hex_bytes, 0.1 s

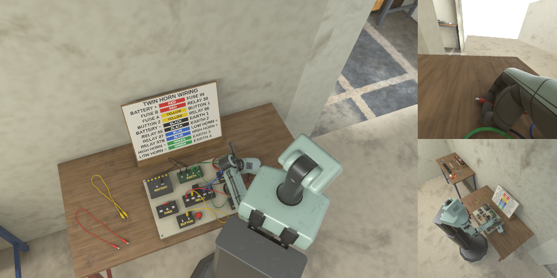R 263 1574 903, 5 88 47, 99 0 -10, 0, tips 23 42 128, 25 65 131, 8 52 81, -13 48 73. Base. Camera 1574, 2 83 56, 100 -3 0

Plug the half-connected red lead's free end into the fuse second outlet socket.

8238027BB800800800FF67FB7F080980182280E8008017F08008007F4800800800
